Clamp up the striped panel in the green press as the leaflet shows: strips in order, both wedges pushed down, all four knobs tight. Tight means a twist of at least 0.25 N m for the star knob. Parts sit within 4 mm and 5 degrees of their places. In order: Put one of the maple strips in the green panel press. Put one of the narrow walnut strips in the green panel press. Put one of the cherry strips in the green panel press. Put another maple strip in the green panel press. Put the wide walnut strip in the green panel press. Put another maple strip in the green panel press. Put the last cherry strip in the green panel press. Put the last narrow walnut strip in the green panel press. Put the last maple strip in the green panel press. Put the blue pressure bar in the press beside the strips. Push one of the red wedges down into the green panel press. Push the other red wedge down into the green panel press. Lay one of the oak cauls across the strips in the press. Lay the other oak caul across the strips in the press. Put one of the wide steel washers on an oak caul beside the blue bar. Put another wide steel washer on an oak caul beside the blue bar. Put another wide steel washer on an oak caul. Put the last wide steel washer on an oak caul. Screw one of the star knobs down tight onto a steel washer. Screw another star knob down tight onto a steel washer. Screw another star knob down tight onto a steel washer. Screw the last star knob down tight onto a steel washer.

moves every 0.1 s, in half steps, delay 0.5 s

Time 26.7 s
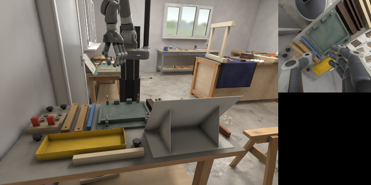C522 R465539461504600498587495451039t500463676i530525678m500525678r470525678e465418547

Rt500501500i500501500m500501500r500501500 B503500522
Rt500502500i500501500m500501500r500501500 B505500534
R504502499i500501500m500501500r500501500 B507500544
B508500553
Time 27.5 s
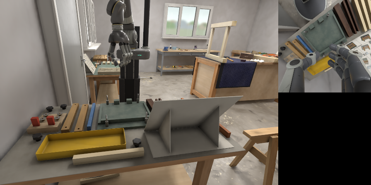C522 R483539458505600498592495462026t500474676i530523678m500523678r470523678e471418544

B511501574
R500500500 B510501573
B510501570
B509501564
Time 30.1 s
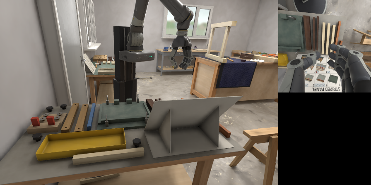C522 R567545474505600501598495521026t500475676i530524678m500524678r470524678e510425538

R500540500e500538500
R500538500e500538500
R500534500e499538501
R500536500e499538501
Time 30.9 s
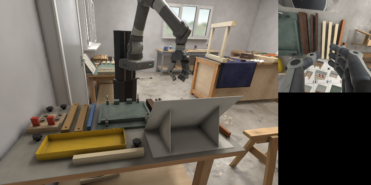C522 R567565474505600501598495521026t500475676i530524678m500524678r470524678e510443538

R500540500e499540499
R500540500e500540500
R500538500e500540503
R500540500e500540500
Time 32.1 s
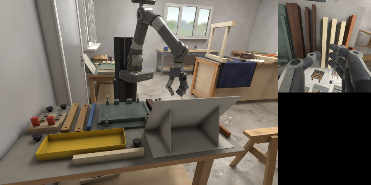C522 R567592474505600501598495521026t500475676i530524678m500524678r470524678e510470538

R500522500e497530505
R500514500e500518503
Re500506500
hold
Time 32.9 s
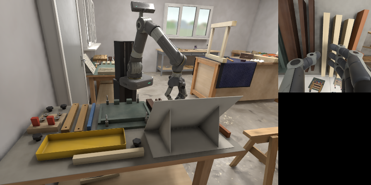C522 R567605474505600501598495521026t500475676i530524678m500524678r470524678e510483539

R503546497
R501542499
R497528500
R497518500
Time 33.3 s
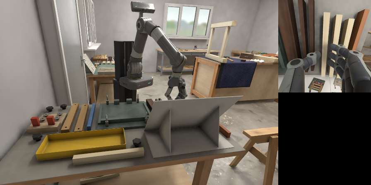C522 R567606474505600501598495521026t500475676i530524678m500524678r470524678e511484538

R497512500
R497512500
hold
hold
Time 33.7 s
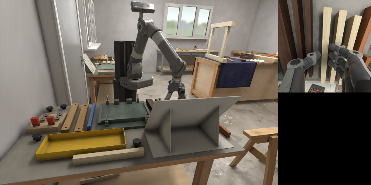C522 R567615474505600501598495521026t500475676i530524678m500524678r470524678e513487533

Ri500501501m500501501r500501501
hold
Ri500501501
hold
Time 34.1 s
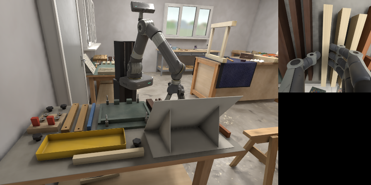C522 R566617474506600501598494521025t500475676i530523678m500523678r470523678e513487532

Rt500501500i500498500m500499500r500499500
Rt500504500i500494500m500495500r500495500
Rt500504500m500495500r500495500
Rt500504500i500495500m500495500r500501500
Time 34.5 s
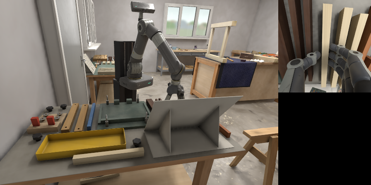C522 R566618474506600501598494521025t500475676i530523678m500523678r470523678e513487532

Rt500505499i500497499m500497499r500497499
Rt500515494i500492497m500493497r500492497
Rt500523489i500487494m500488495r500486495
Rt500521491i500488495r500488496
Rt500521491i500487495m500488496r500488496
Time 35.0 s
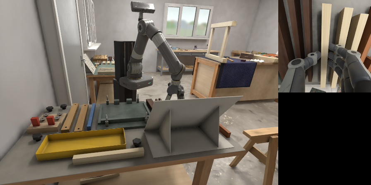C522 R567618474505600501598495521019t500477676i530519679m500519679r470520678e513487532

Rt500522491r500487496
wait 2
R500480500t500524489i500486495m500486495r500486495
R500450500
R499420499
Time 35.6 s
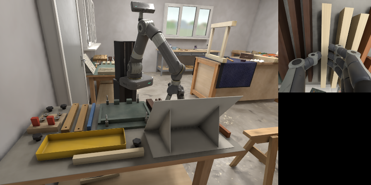C522 R566618474505600501598495521016t500479675i530518678m500518678r470519678e513487532

R497400500500502500500
R476404492500514500500
R447422480501532501500
R418450468503548500500
R402480462501556499500
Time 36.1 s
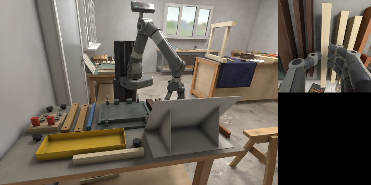C522 R566605474505600501598495521016t500479675i530518678m500518678r470519678e511484537

R395498460500560500500
R393500461500562503500
R393498461501562501500
R393500461500562500500
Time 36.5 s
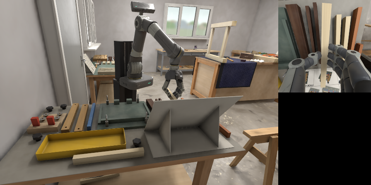C522 R555591470505600500600495499016t500479675i530518678m500518678r470519678e505479546

R392500460499562501500
R393500461500560503500
R395498460500560503500
R396500461499562501500
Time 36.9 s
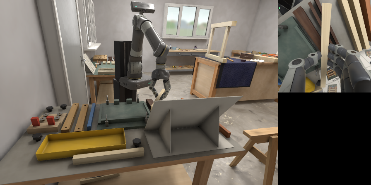C522 R532590461505600498588495453016t500479675i530518678m500518678r470519678e500479547

R400514463499558501500
R410536468500552500500
R436548476500536500500
R472550490499516501500
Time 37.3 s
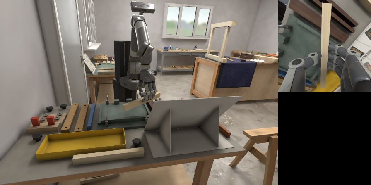C522 R508591452503600496556495417016t500479675i530518678m500518678r470519678e497480544

R494536500
R501520501499500501500
R500508500
hold
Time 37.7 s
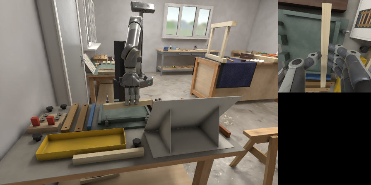C522 R488598444502600496520496402016t500479675i530518678m500518678r470518678e494483535

hold
hold
R500500500
hold
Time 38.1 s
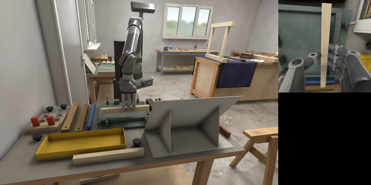C522 R487603444501600495518495402016t500479675i530518678m500518678r470518678e494485533

hold
R499512499498500504500
R496532496500500508500
R499536496500500508500
R501528499
R503516503
R505510503
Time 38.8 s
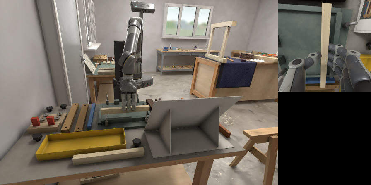C522 R487604444500600495518495402016t500479675i530518678m500518678r470518678e495485532

R504510499500500497500
R500512500500500492500
R497510500
R499504501500500497500
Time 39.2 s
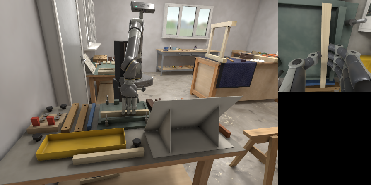C522 R487611444496600494519495402016t500479675i530518678m500518678r470518678e496487529

hold
hold
R499502501t500516494i500491497m500491497r500491497
R498502504497500500500t500504498i500498499m500498499r500498499
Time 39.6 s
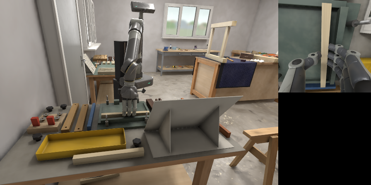C522 R488614444500600495518495402016t500479675i530518678m500518678r470518678e495487528

R493500507489500497500t500499500i500501500m500501500r500501500
R488498511479498495500t500498500i500502500m500502500r500502500
R487498512473498494500t500497500i500503500m500503500r500503500
R485496510471500494500t500495500i500506500m500506500r500506500
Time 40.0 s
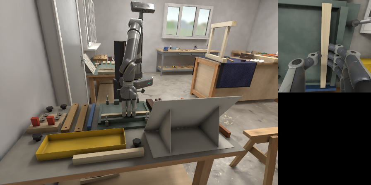C522 R488614444500600494518495402016t500479675i530518678m500518678r470519678e495487528

R485496510471500494500t500486501i500515500m500514500r500514500
R488496508475498496500m500513500
R492496494483500496500t500491500
R500498476490500498500
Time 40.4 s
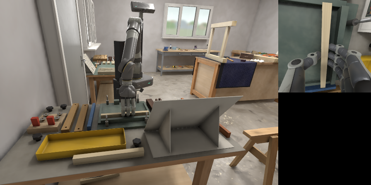C522 R486613445504598481519480404022t500476675i530521678m500521678r470521678e492483535

R505502463m500501500
R508500458t500499500
R508500461
R506500471
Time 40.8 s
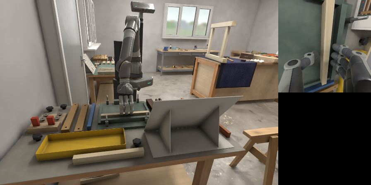C522 R483612445507593463518463409047t500464676i530535678m500535678r470534678e488480542

R502500485
hold
hold
hold
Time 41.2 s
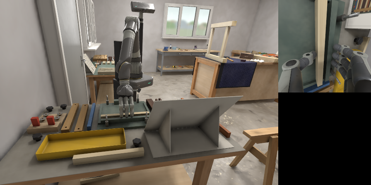C522 R485613437507592462518461410050t500462676i530536678m500536678r470535678e488483536

R501484501508500500500i500495500m500495500r500496500
R501466504520500504500i500487500m500488500r500488500
R511452506529506506500i500487500m500488500r500488500
R521446508537514505500i500493500m500493500r500493500
R546462521527528503500t500509499i500499499m500499499r500499499
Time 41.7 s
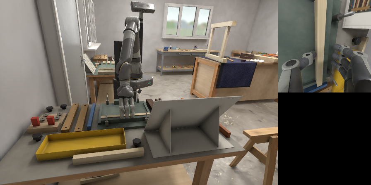C522 R485613435507592462518461410051t500462676i530536678m500536678r470535678e488483535

R570486537513544502500t500502500i500497500m500497500r500497500
R585498547503552503500t500509500i500496500m500496500r500496500
R588504548497554503500t500511500m500496500r500496500
R585506547496554501500t500511500
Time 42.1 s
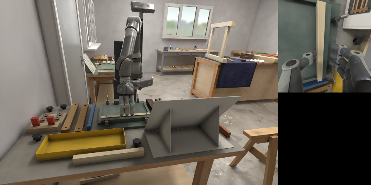C522 R487603437504598481514480403039t500462676i530524678m500524678r470524678e494484534

R585506547496554501500t500508497i500494498m500494498r500494498
R587506546499554501500t500501500i500499500m500499500r500499500
R587506546499554501500t500504499i500498499m500498500r500499500
R588506548497556503500t500497502i500502501m500502501r500502501
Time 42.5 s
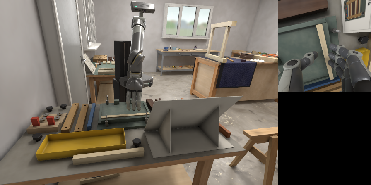C522 R504602446496599484478484404027t500471676i530521678m500521678r470521678e503481541

R592504549497558503500t500501500i500499500m500499500r500499500
R598506550498560504500t500508498i500496499m500496499r500496499e544510504
R596508551498562504500t500500501i500501500m500501500r500501500
R589506546498556504500t500499501
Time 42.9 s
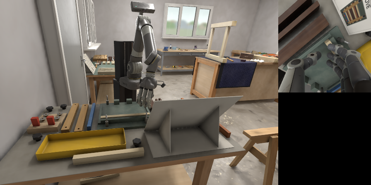C522 R523603457489598485441481422017t500477675i530518677m500518678r470518677e511480547

R567504537500542503500r500503501
R544504522501528501500
R523502511500516500500
R512502508500508500500
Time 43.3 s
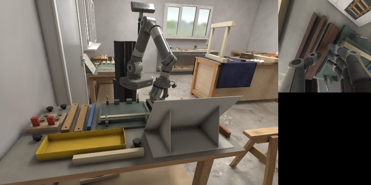C522 R542604467481598489415478452012t500481674i530516677m500516677r470516677e521482549

R507500505
hold
hold
hold
